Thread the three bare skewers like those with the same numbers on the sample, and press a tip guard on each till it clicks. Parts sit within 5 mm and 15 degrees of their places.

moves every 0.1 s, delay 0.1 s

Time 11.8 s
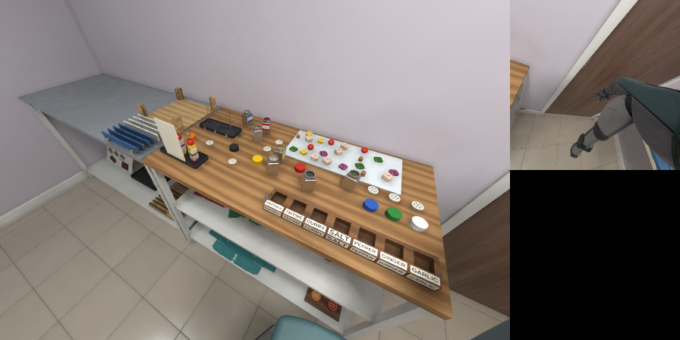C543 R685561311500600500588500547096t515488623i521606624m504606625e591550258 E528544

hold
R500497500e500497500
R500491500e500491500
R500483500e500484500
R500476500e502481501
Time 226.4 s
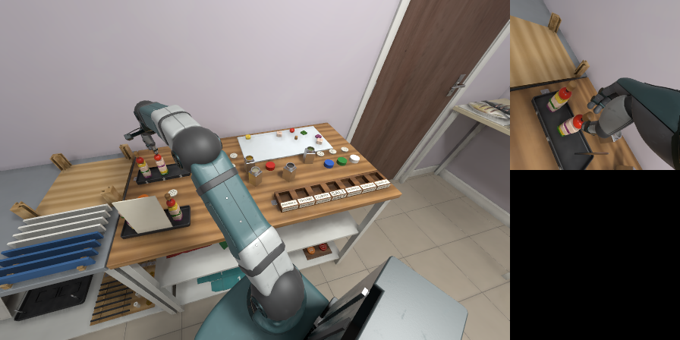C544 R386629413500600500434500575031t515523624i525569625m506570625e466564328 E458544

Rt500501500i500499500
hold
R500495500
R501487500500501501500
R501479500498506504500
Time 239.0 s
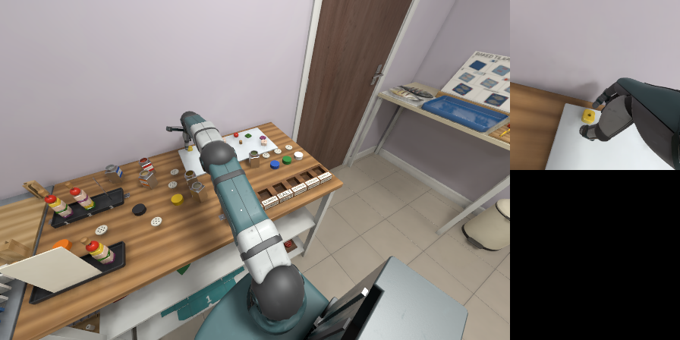C544 R407651452473596496485500599027t515518624i515576625m506544574e470588350 E458544

R500506506
R500511510500501500500
R500515514t500502500i500498500
R499517511501501501500t500505500i500496500
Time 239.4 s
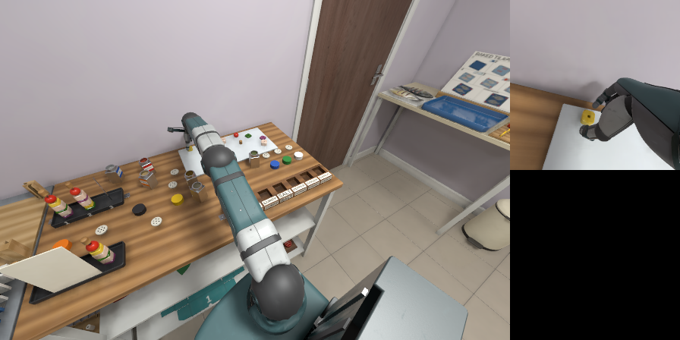C544 R407655455473596496486500599027t515518624i515576625m506544574e470593352 E458544

R499517505i500496500
R500510500t500504500i500496500
R500505500500500500500t500504500i500496500
R500501501i500496500
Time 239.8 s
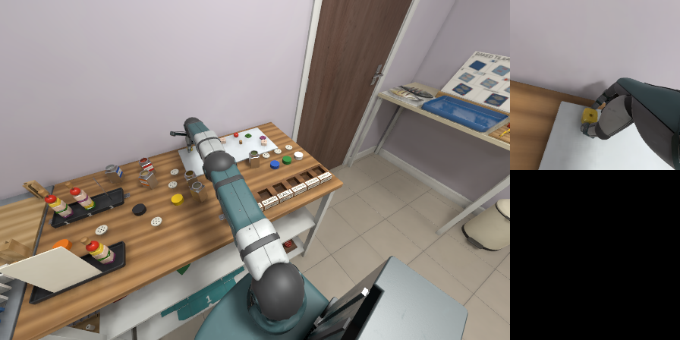C544 R406660458472596497487500599019t515523624i515571625m506544574e469600354 E458544

R500501500t500504500i500496500
Rt500504500i500496500
Rt499500500i500499500
Rt500503499i501495499m500500499
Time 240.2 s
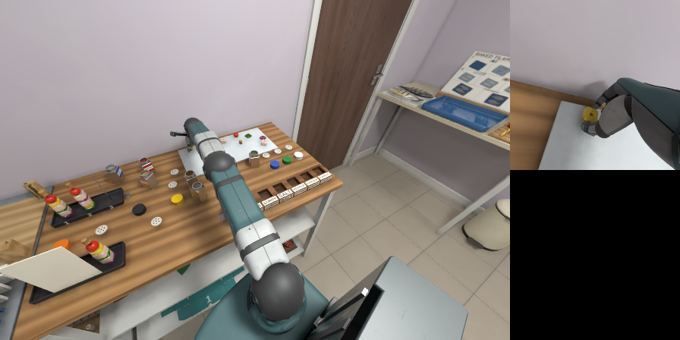C544 R406661458472596497487500599016t515525625i515569626m506544574e469600354 E458544

Rt500507498i501492498m500500497
Rt501509498i501492498
Rt501509498i501492498m500500497
Rm500500497
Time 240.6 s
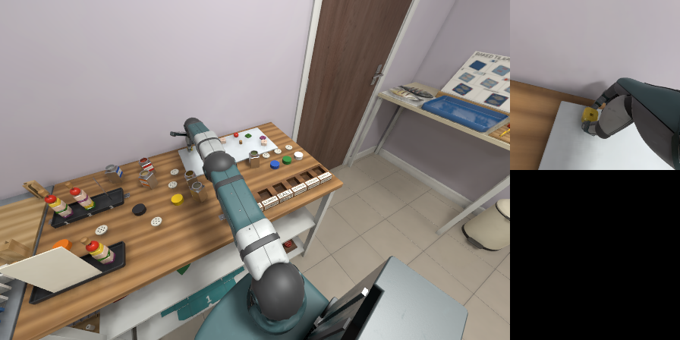C544 R406661458472596497487500599014t515526624i516567625m506544572e469601354 E458544

R501499501m500500497
Rm500500497
Rm500500497
hold
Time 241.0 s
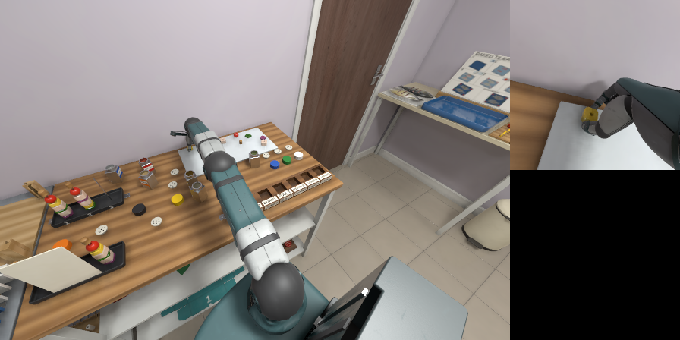C544 R407661458472596497487500599014t516527624i516567625m506544568e469601354 E458544

Rm500500497
R500498500
R500492500m500500497
R498486497
R493481490500498500500
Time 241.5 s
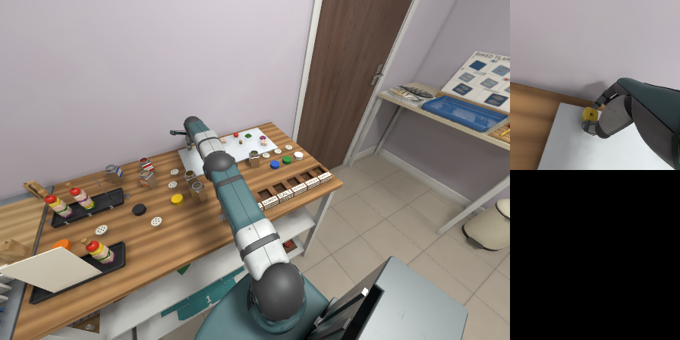C544 R406658457472596497487500599014t516527624i516567625m506544564e469599353 E458544

R487480481500497500500m500501499
R479479470500495500500
R473481462500494500500
R470483458500493500500
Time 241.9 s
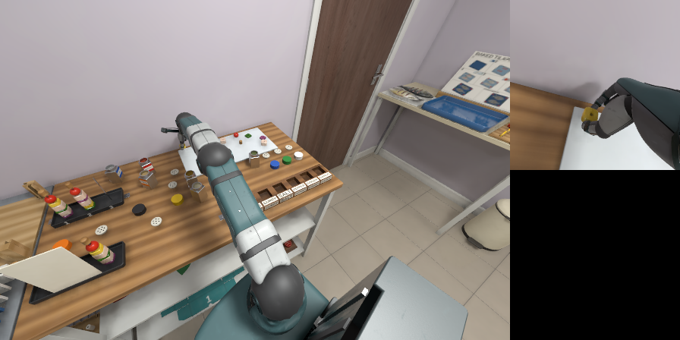C544 R400650448472596496481499598014t516527624i516567625m506545563e468589349 E458544

R470484458499493500500
R470484458499493499500
R469485458499493500500
R469485458500492500500
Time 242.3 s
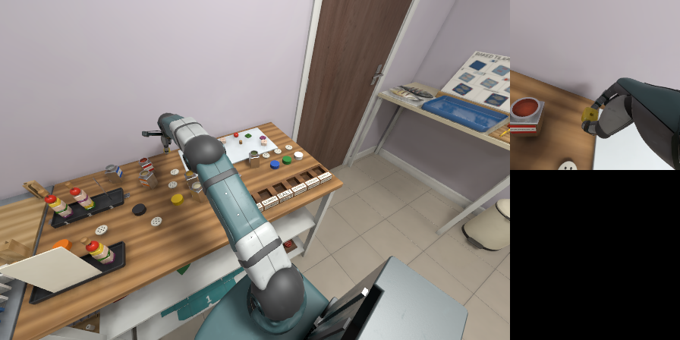C544 R387643430473596492471500596014t516527624i516567625m506545563e465576339 E458544

R468484457500492500500
R468484456500492500500
R468485457499492500500
R468485457499492500500
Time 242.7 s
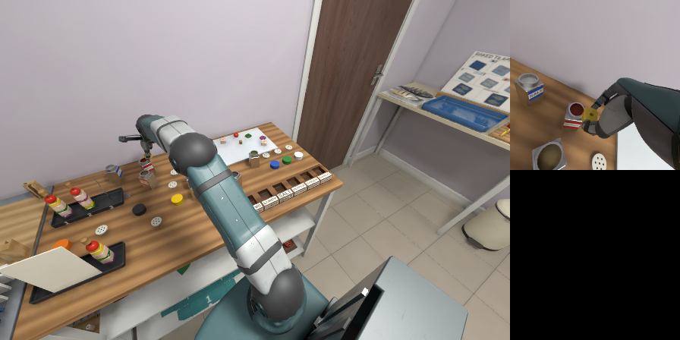C544 R375637412474596490460499592014t516527624i516567625m506545563e462569330 E458544

R469485457500492500500
R469485457500492500500
R470485459499493500500
R473487463499493500500
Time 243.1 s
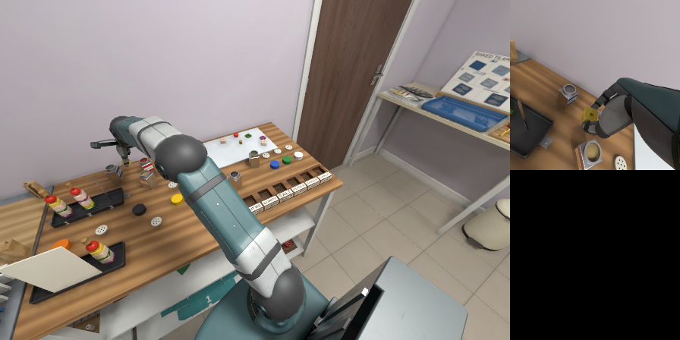C544 R362631394476596487450500587014t516527624i516567625m506545563e459565323 E458544

R477488468500494500500
R481490473500495500500
R484492478500496500500
R488495484500497500500
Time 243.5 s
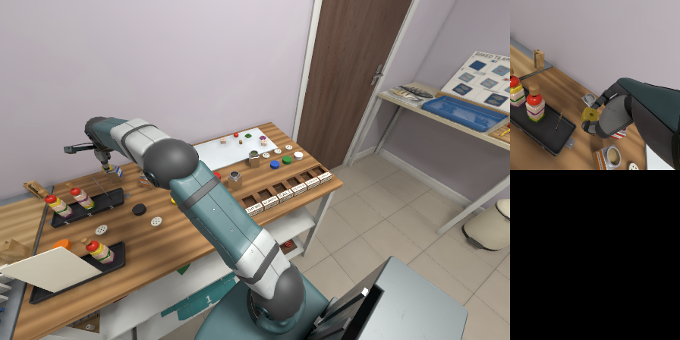C544 R352625381477596484442500582014t516527624i516567625m506545563e456564317 E458544

R492497489
R496498494500499500500
R498499497
hold
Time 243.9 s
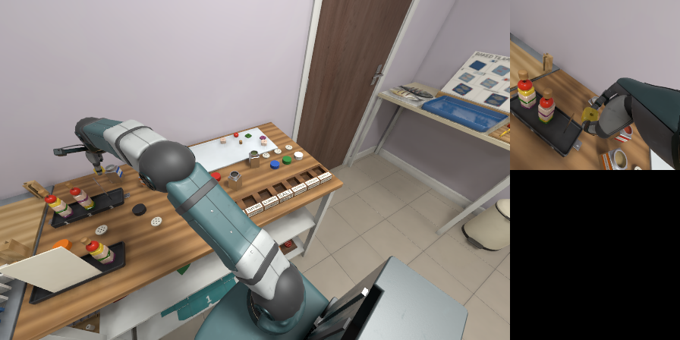C544 R350624377478596484441500581014t516527624i516567625m506545563e455564316 E458544

hold
hold
R495501497500499500500
R490501493
R487502490500498500500
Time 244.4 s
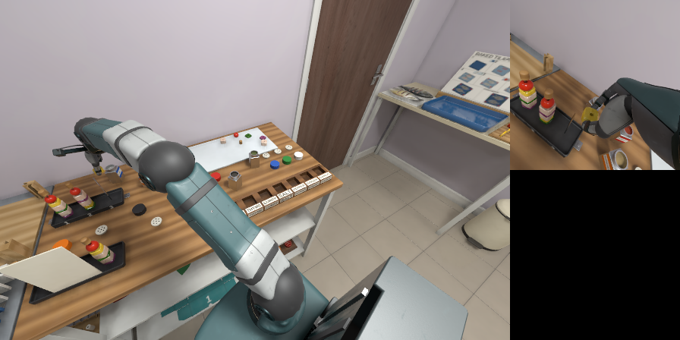C544 R349625377478596484440500580014t516527624i516567625m506545563e454565316 E458544

R487502490500498500500
R491504494500498501500
R496505497
R499504499
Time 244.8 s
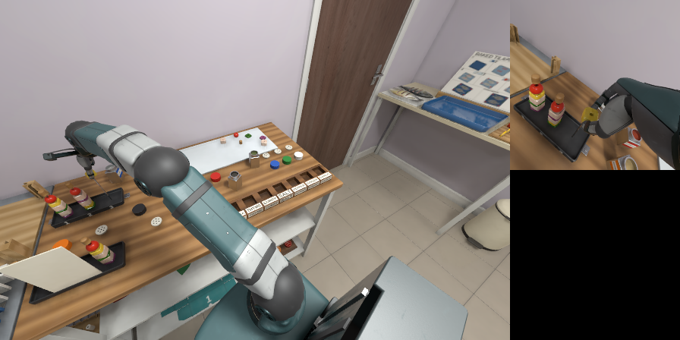C544 R344626373478596483438499579014t516527624i516567625m506545563e451567315 E458544

R500505500500500500500
R500507499
R500509499
R500512500499501501500
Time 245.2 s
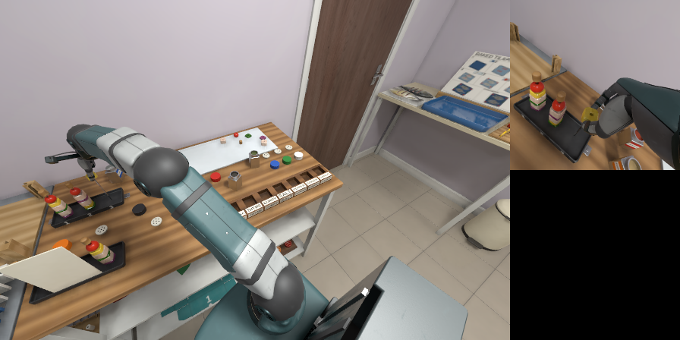C544 R344628373478596483438499578014t516527624i516567625m506545563e451568315 E458544

R500517500499503502500
R501520500497506505500
R502520500495510508500
R503522500494512510500
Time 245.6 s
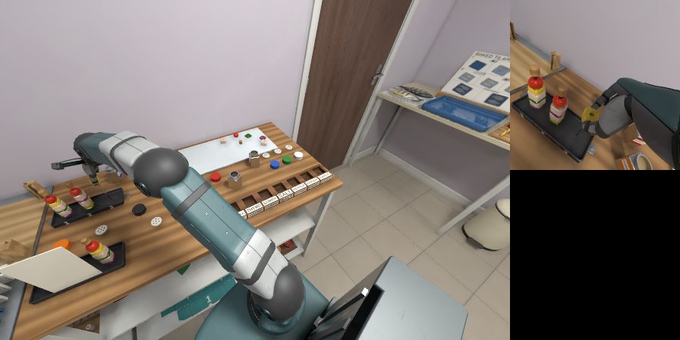C544 R344635373474595482442499581014t515527624i516567625m506545563e451568315 E458544

R502523500494512510500
R502525501494512511500
R502526500494511512500
R502530500496508510500
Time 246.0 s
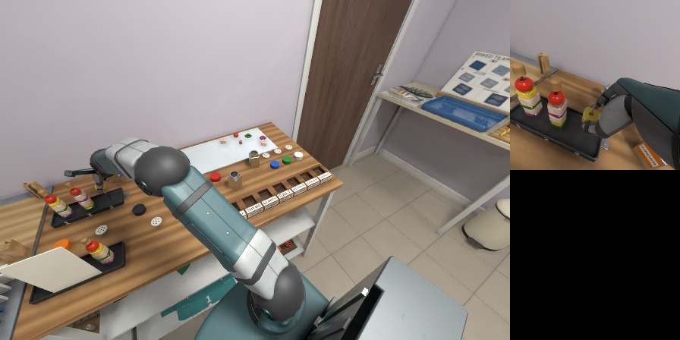C544 R344644373456588480457499590014t515527624i516567625m506545563e452567316 E458544

R501532500498505506500
R500531500499502503500
R500525500t501506499i500494499
R501515500t500502500i500498500
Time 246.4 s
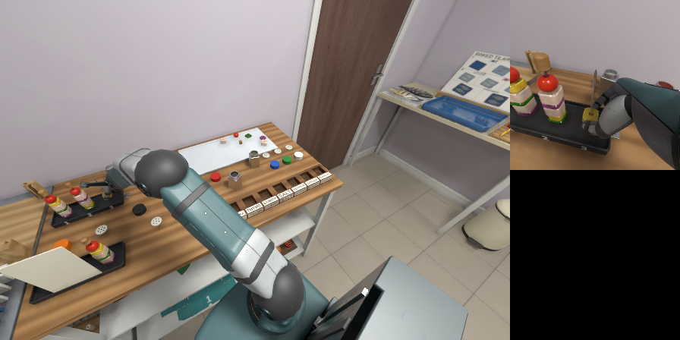C544 R344657373446582480465499594014t515527624i516567625m506545563e450570317 E458544

R500506500t500499500i500501500
R500502500t500497500i501503500
R500501501t500495500i500505500
R501500501i500504500
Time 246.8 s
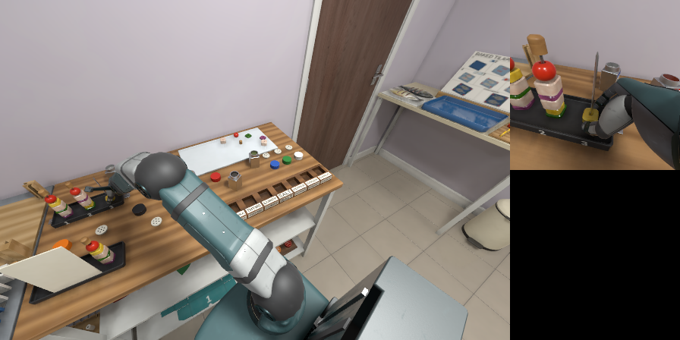C544 R344661373446582480465499594017t515525624i516569625m506545563e448572318 E458544

Rt500496500i500503500m500499503
Ri500502500m500499507
R500498500t500496500i500504500m500498507
R500491500m500499507
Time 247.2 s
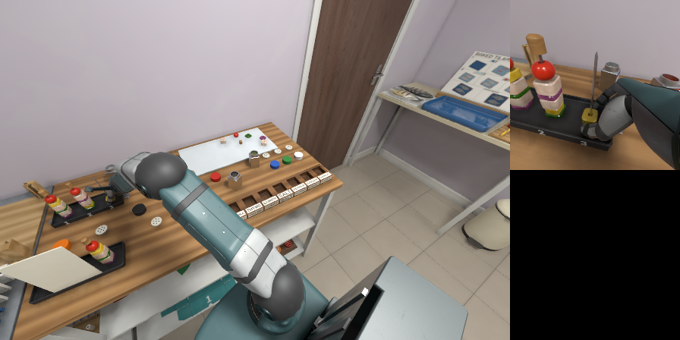C544 R345661373446582480465499594023t515520624i516573625m506544566e448572318 E458544

R500481500t500497500m500500505
R500465500
R500452501m500501502
R500446500
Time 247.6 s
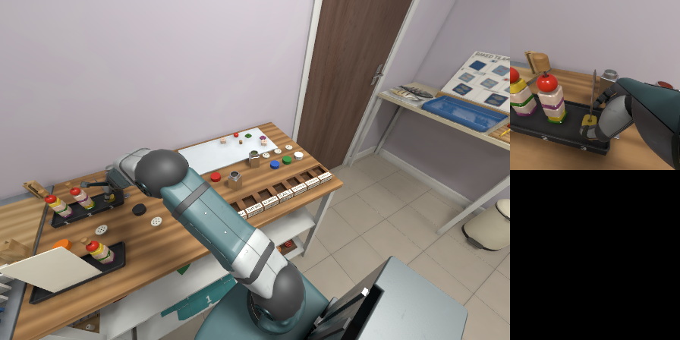C544 R344653373446582480465499594027t515517624i516577625m506543573e451569316 E458544

R500447500
R499454499
R501464501
R509477508500501499500
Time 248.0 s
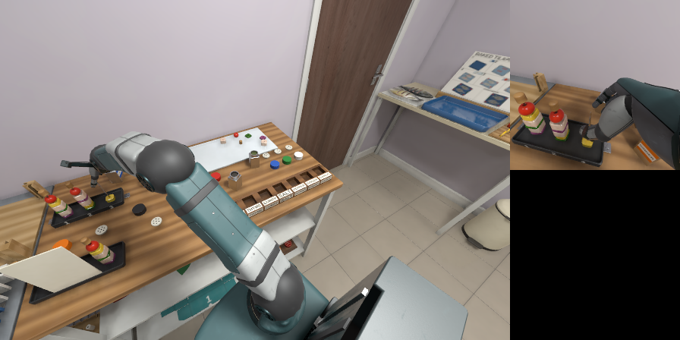C544 R344631373446582480465499594028t515517624i516577625m506544574e456561313 E458544

R519489517501502498500
R529499527501503497500
R537505534502504496500
R541509537502504495500
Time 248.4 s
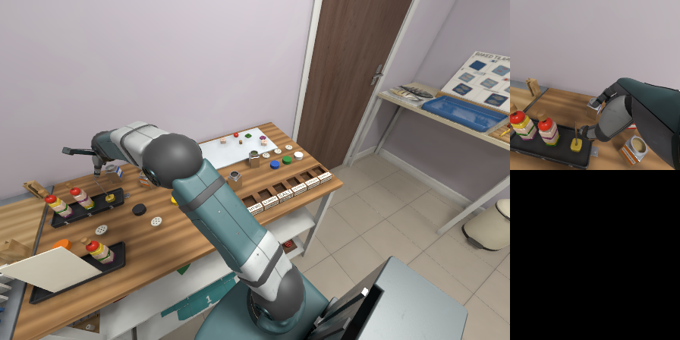C544 R352625380447583483468499595028t515517624i516577625m506544574e461558314 E458544

R542510538502505495500
R542511539502505495500
R543511539502505495500
R543511539501505495500
